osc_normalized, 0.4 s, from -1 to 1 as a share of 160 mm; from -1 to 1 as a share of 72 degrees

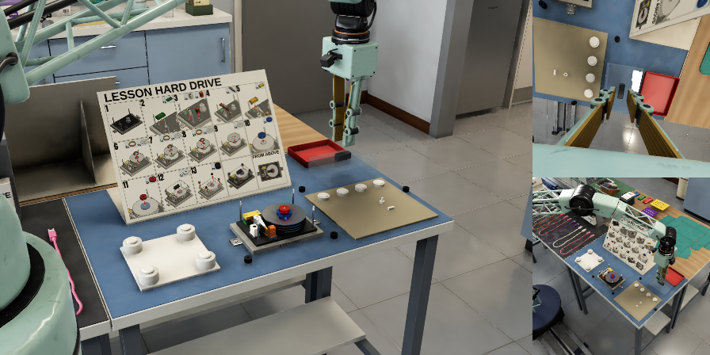R 1082 220 107, 0 0 -100, 35 94 0, 30. Base. Camera -110 -517 665, 69 57 -44, 64 -77 0

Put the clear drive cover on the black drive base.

[0.008, -0.001, -0.062, 0.000, 0.001, -0.006, 0.70, 0.000, 0.000, 0.000]
